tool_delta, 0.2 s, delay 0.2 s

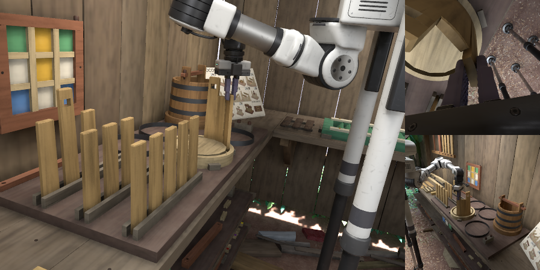R 114 191 1119, 4 100 1, 96 -4 28, 12. Base. Camera 430, 3 29 96, 100 -10 0

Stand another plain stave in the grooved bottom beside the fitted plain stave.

R500500511500500500488 B500500500
